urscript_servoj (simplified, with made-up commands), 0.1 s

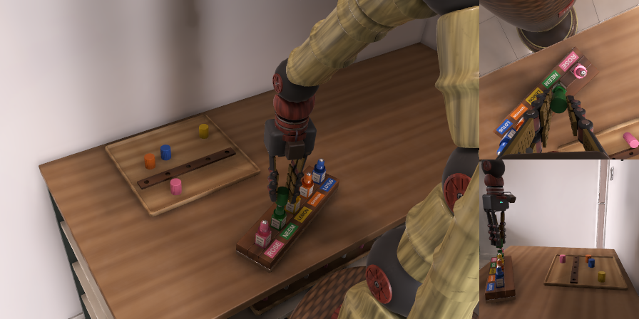R joints 27 -14 39 117 0 38 -168, 357 -165 144, 0 0 -100, 62 78 0, 25. Torso joints 185. Base. Camera -36 504 878, 47 -61 -65, -77 -63 4
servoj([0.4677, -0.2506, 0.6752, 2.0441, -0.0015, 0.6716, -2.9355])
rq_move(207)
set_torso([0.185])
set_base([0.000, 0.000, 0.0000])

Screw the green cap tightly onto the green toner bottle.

servoj([0.4666, -0.2446, 0.6841, 2.0445, -0.0021, 0.6555, -2.9342])
rq_move(218)
set_base([0.000, 0.000, 0.0001])
